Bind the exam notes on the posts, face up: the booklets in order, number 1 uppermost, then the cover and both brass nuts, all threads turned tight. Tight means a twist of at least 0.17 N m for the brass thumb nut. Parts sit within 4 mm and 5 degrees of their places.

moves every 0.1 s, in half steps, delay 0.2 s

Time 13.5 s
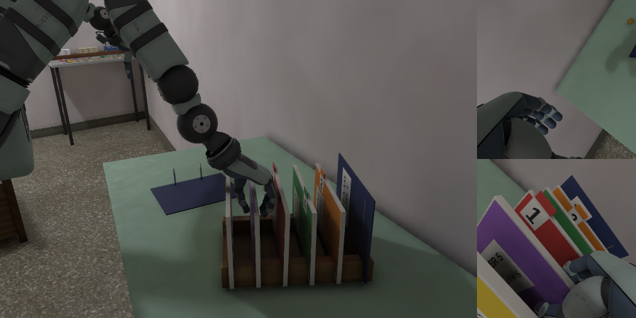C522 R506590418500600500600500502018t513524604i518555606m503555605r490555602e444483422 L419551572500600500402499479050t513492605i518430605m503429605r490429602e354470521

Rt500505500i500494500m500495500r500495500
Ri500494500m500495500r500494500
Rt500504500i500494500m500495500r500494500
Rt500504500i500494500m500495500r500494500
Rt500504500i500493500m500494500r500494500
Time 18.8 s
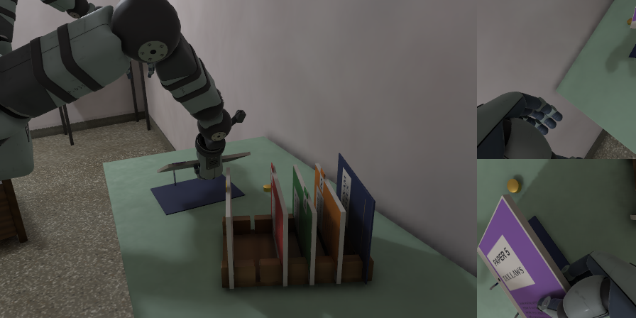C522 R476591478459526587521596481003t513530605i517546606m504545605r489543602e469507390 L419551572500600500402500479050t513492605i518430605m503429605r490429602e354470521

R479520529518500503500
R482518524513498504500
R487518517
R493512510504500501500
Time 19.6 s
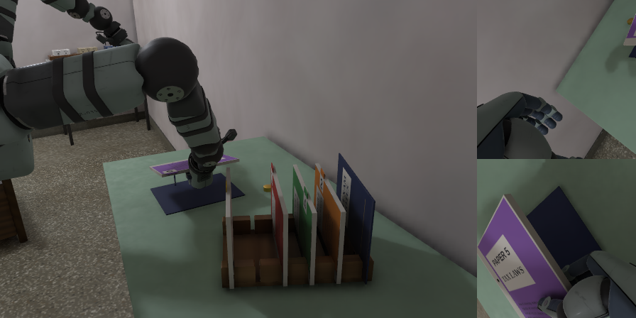C522 R470598488457507590516599500003t513530604i517546606m504546605r489543602e473521394 L419551572500600500402499479050t513492605i518430605m503429605r490429602e354470521

R499502498
R499508498
R499512498502500499500
R499512498501500498500
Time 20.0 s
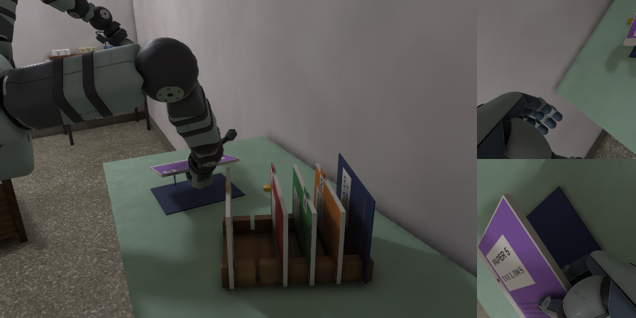C522 R470598488457507590516599500003t513530604i517546606m504546605r489543602e473521394 L419551572500600500402500479050t513492605i518430605m503429605r490429602e354470521

R499510498
R499510498499500498500
R499512498497500497500
R499512498
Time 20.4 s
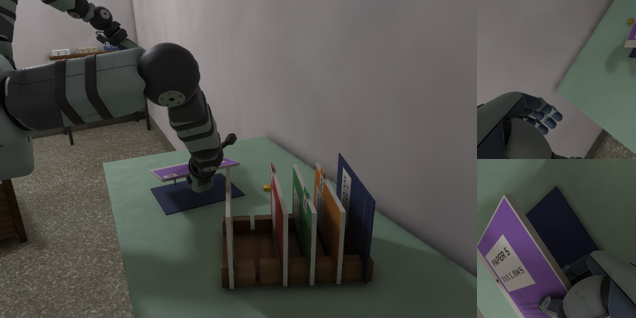C522 R470601488457508590517599500003t513530604i517546606m504546605r489543602e474523395 L419551572500600500402499479050t513492605i518430605m503429605r490429602e354470521

R499510498498500499500
hold
hold
hold
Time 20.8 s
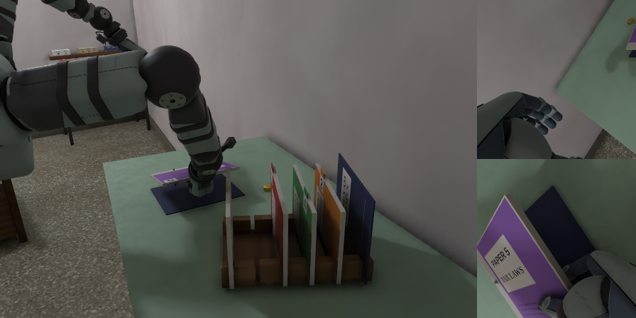C522 R469604488457510590518598497003t513530604i517546606m504546605r489543602e474524397 L419551572500600500402499479050t513492605i518430605m503429605r490429602e354470521

hold
Rt498516494m500499500r501497498
R498494499
hold
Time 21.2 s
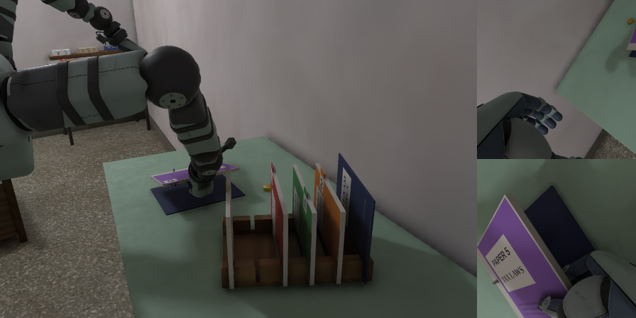C522 R469605488457510590518598497003t513530604i517547606m504546605r489543602e474524397 L419551572500600500402499479050t513492605i518430605m503429605r490429602e354470521

hold
hold
R499506498490502499500t499508498i500494498m500499500r500499499
R499512498480502496500t501500500i500499500m500499500r500499500
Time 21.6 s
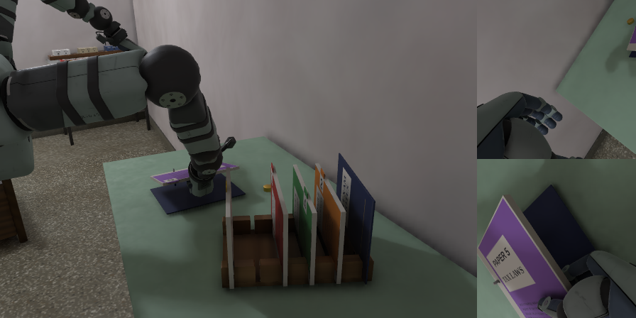C522 R469604488457510590518598497004t513530604i517547606m504546605r490543602e474523397 L419551572500600500402499479050t513492605i518430605m503429605r490429602e354470521

R497514497476502495500t500499500i500501500m500501500r500501500
R499514498476504495500
R499516498476504497500t499499500i500501500m500502500r500501500
R499514496476502497500i500501500m500502500r500501500
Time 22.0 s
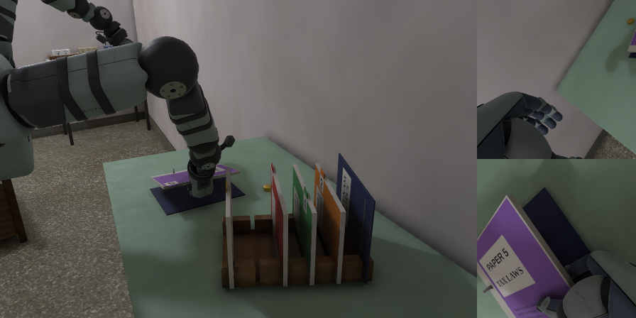C522 R469607488459522588520597485006t513529605i518548606m504546606r490544602e473520401 L419551572500600500402500479050t513492605i518430605m503429605r490429602e354470521

R505510483475502493500t500495500i500505500m500505500r500505500
R511506470474500488500i500508499m500507500r500508499
R515504465474500488500t500497500i500506499m500505500r500508499
R518504461474500488500i500502499r500508499
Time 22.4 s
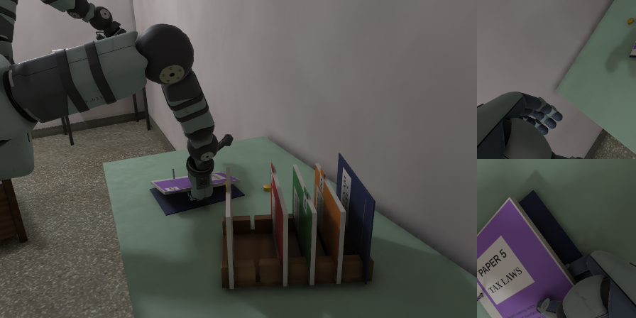C522 R470611486462542583524591465013t513526605i518552606m504551606r489549603e469514409 L419551572500600500402499479050t513492605i518430605m503429605r490429602e354470521

R520504456474500488500r501506499
R520498454478500489500r500503500
R517472457486500492500i500499500r500498501
R515442465493498496500
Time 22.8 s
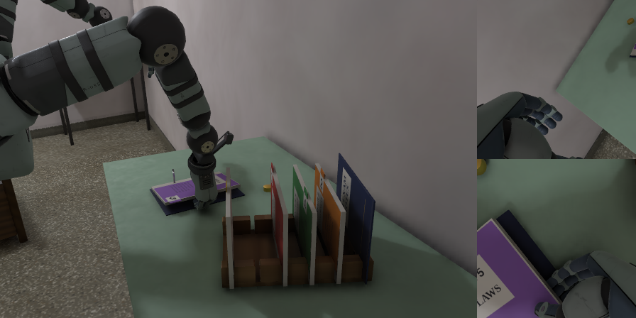C522 R475613477467560573531580448018t513524605i518555605m504555606r490558601e466508412 L419551572500600500402499479050t513492605i518430605m503429605r490429602e354470521

R518420474497494495500r500497500
R523408480498488491500
R531404480498484485500r500499500
R539406474497480480500
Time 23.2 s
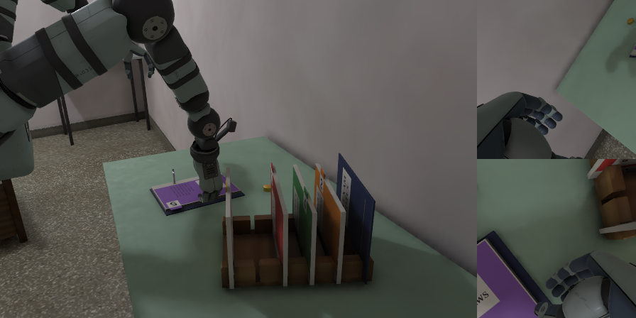C522 R479599470468566568537575445018t513524605i518555605m504555606r490556602e462495406 L419551572500600500402499479050t513492605i518430605m503429605r490429602e354470521

R543408469496478480500
R545410470496476480500
R548414466494474477500
R549418462494474477500
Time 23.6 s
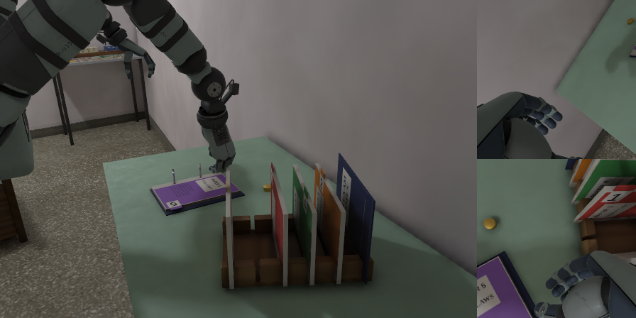C522 R488579464468572561555567451018t513524605i518555605m504555606r490555602e453483401 L419551572500600500402499479050t513492605i518430605m503429605r490429602e354470521

R549426462492474477500
R549432461490474476500
R546446457490476478500
R547458456490476478500
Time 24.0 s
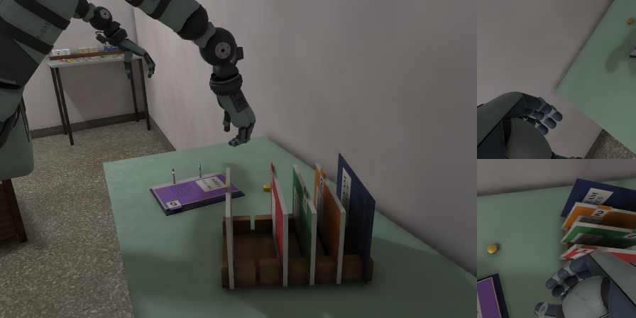C522 R497563457469580552573555459018t513524605i518555605m504555606r490555602e447477398 L419551572500600500402500479050t513492605i518430605m503429605r490429602e354470521

R545472453488476478500
R544486451485476479500
R544500451484476478500
R542512450483476480500
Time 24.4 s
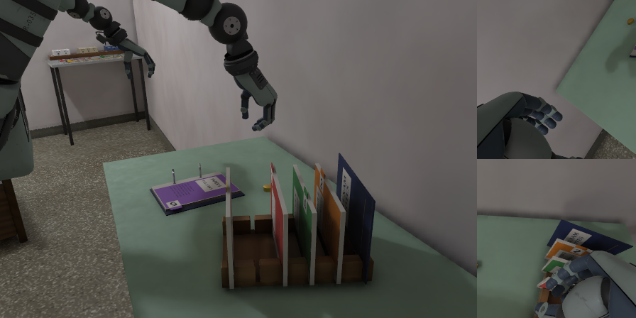C522 R509554446476590538589536471018t513524605i518555605m504555606r490555602e442474397 L419551572500600500402500479050t513492605i518430605m503429605r490429602e354470521

R541526447481476480500
R539534445481478480500
R538540443480478482500
R538544443480478482500
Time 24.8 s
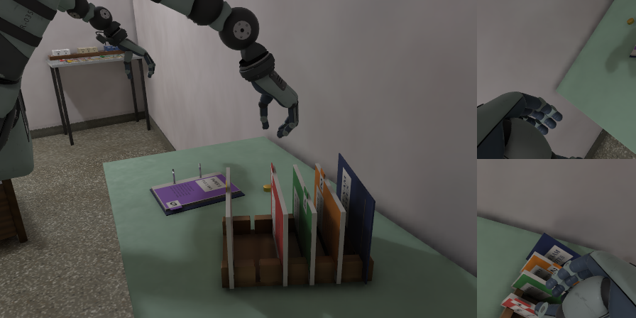C522 R519558434485597521597518485018t513524605i518555605m504555606r490555602e444475398 L419551572500600500402499479050t513492605i518430605m503429605r490429602e354470521

R536550444480480482500
R530548448480482482500
R518528468489488488500
hold
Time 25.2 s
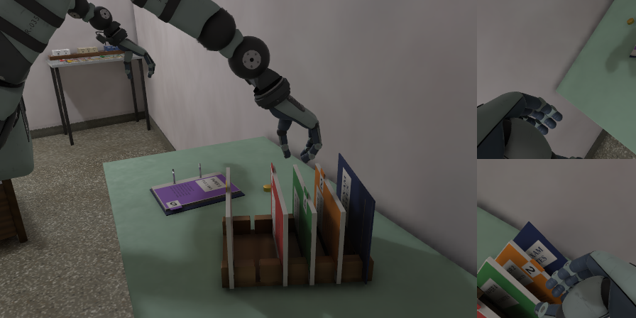C522 R527567423495600506600505498018t513524605i518555605m504555606r490555602e449478398 L419551572500600500402500479050t513492605i518430605m503429605r490429602e354470521

R499498498
hold
hold
hold
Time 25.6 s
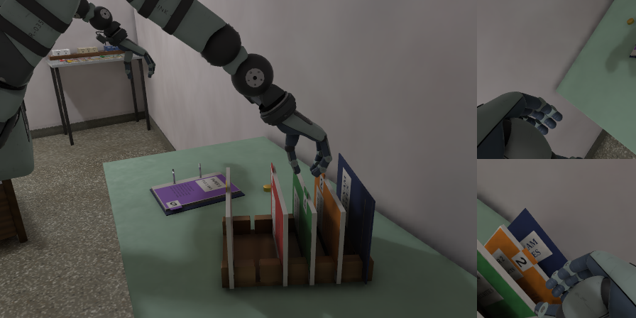C522 R530571418500600500600500503018t513524605i518555605m504555606r490555602e450480398 L419551572500600500402500479050t513492605i518430605m503429605r490429602e354470521

hold
R498500499
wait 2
R499500498
hold
R499510498
R498530499
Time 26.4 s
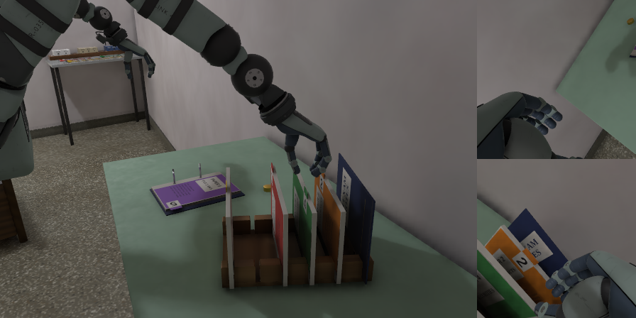C522 R530571419500600500600500503018t513524605i518555605m504555606r490555602e451480398 L419551572500600500402499479050t513492605i518430605m503429605r490429602e354470521

R498550499
R499558498
R499560498
R496560499
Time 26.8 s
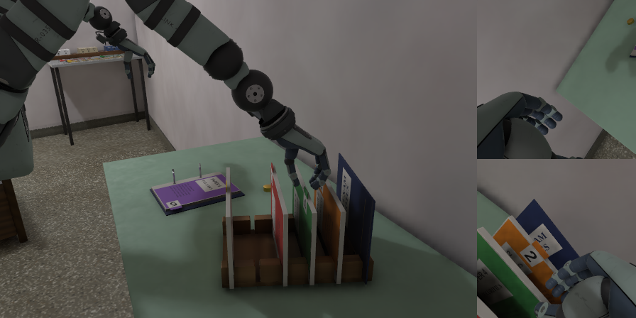C522 R530579419500600500600500503018t513524605i518555605m504555606r490555602e454483399 L419551572500600500402500479050t513492605i518430605m503429605r490429602e354470521

R496546499
R499520498
R499502498
hold
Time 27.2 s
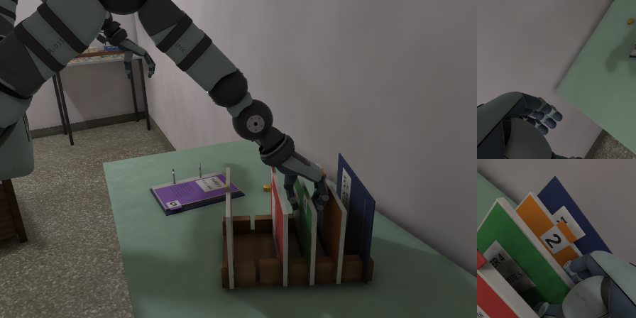C522 R530590419500600500600500503018t513524605i518555605m504555606r490555602e459490401 L419551572499600500402499479050t513492605i518430605m503429605r490429602e354470521

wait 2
Rt500502500i500499500m500498500r500498500
Rt500505500i500496500m500494500r500495500
Rt500505500i500496500r500495500
Rt500505500i500495500m500494500r500495500
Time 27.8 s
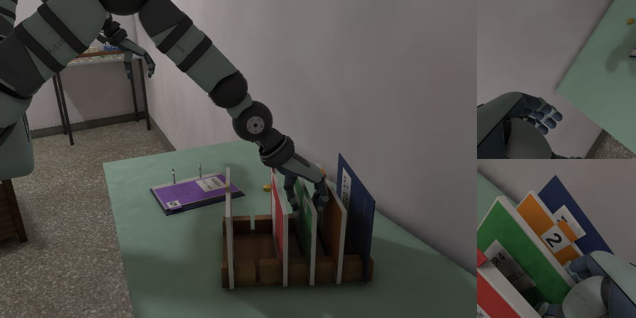C522 R530590418500600500600500503016t513525605i518554605m504553606r490554602e459490401 L419551572500600500402499479050t513492605i518430605m503429605r490429602e354470521

Rt500505500i500495500m500494500r500495500
Rt500505500i500495500m500494499r500495500
Rt500500499i500495500m500499499r500495500
Ri500495500r500499500
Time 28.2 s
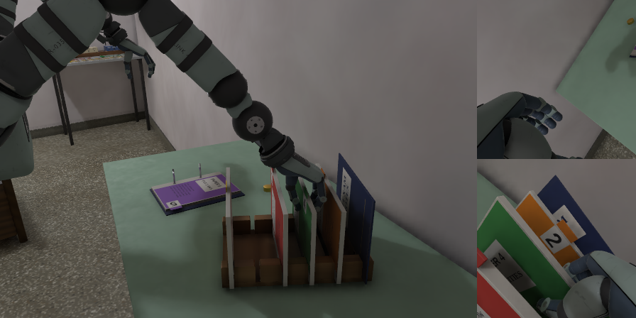C522 R530590418500600500600500503006t513529605i518548605m503547606r490548602e459490401 L419551572500600500402499479050t513492605i518430605m503429605r490429602e354470521

Rt500508498i500498499m500497499r500499499
Rt501516496i500496498m500495499r500498499
Rt502521493i499494496m500494497
Ri499492496m500493497
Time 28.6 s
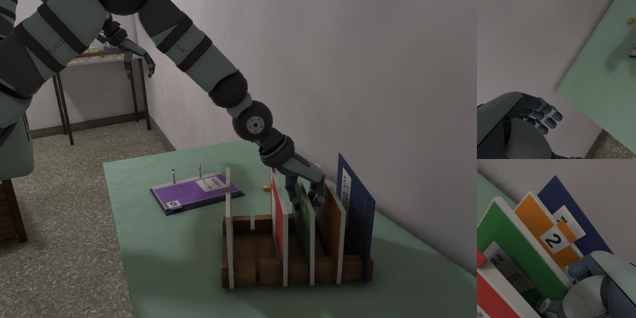C522 R530590418500600500600500503005t513529605i518546606m503546606r489546602e459490401 L419551572500600500402499479050t513492605i518430605m503429605r490429602e354470521

R498494499r501496499
R501466498
R499434502
R497420524
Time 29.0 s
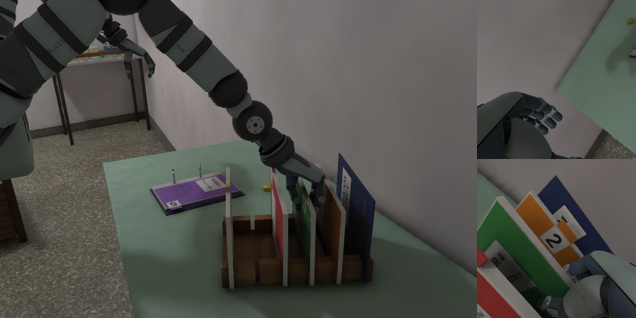C522 R529590419500600500600500503003t513531605i517546605m503546606r489546603e459490401 L419551572500600500402499479050t513492605i518430605m503429605r490429602e354470521

R496426549
R496442576
R497458593t500517494i500490497
R497464599
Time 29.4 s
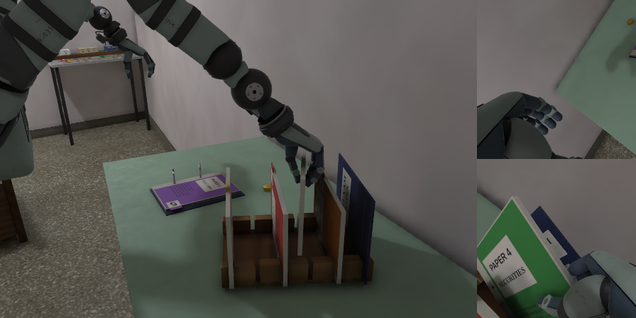C522 R529575424500600501600500503003t514531605i517548605m503545606r490544602e453483402 L419551572500600500402500479050t513492605i518430605m503429605r490429602e353470521

R497464599
R495462599
R494462598
R487470598503504505500
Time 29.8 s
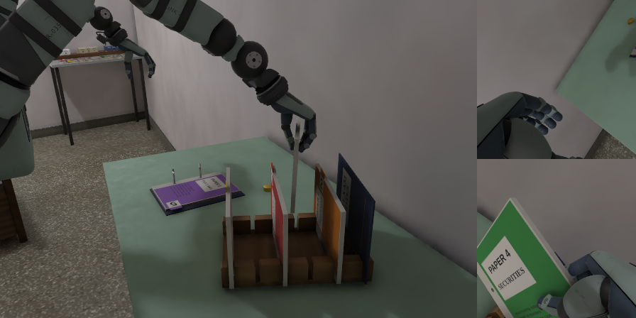C522 R529567446500600500600500503003t514531605i518548606m503545606r490544602e449484414 L419551572499600500402499479050t513492605i518430605m503429605r490429602e354470521

R479482590507506511500t499517493m501493496
R468506559511510518500
R459526525516514524500
R456536508517516526500
